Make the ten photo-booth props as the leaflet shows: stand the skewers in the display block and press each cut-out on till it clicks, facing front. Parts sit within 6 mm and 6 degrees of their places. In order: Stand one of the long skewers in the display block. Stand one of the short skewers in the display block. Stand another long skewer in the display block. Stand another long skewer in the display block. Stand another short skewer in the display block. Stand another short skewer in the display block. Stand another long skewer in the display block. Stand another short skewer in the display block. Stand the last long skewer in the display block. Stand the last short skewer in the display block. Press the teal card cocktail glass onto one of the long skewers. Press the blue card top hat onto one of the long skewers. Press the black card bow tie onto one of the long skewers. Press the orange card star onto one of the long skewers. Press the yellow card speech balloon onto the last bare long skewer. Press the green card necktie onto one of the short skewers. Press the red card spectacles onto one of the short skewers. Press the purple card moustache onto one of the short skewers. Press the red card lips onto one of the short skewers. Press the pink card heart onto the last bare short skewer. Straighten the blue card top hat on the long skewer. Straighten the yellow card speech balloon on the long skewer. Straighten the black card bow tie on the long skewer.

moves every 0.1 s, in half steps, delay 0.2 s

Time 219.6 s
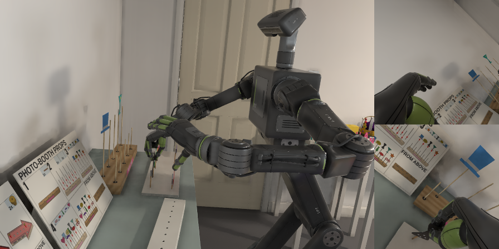C514 R475612564494600500400494499000t515540624i523551626m507554625r490540564l479539558e522575640 L492563454443562554545579458096t515512623i521394624m504394625r487393622l472396602e601554433

R502468501l500500498e489482499
R492450511t502513495r500500497l500500498e486476504
R478438529498504499500e486468513
R462430545r500501497l500501498
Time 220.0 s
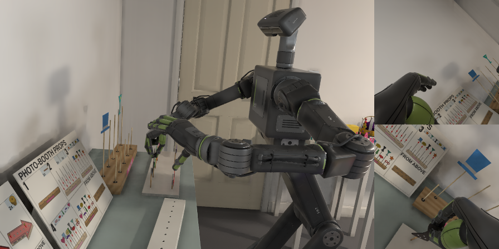C514 R475608564494600500400494498000t515539624i523550625m507552625r490540561l479540555e521573640 L492563454443562554545579458096t515512623i521394624m504394625r487393622l472396602e601554433

R450428555501504498500
R444432563501506498500
R443432565500506500500r499501498l500501498
R443432565500506500500
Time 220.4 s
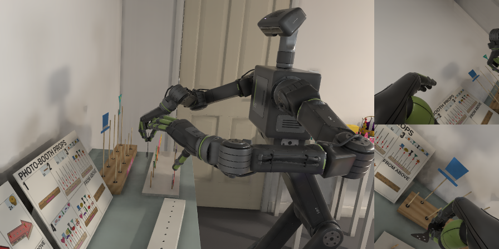C514 R466593574495600500400495502000t515540624i523550626m507552625r490541558l479541553e518565645 L492563454443562554545579458096t515512623i521394624m504394625r487393622l472396602e601554433

R443434565498506499500
R442434566498506499500r500502499
R442434566500504500500
R442434566500504500500
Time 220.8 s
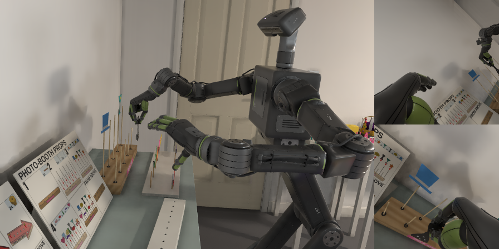C514 R454581586496600500400496506000t515540624i523550626m507552625r490541556l478541551e517557650 L492563454443562554545579458096t515512623i521394624m504394625r487393622l472396602e601554433

R441436568500506500500e491452504
R442436566500506500500
R443436565500506500500
R445438561500506500500
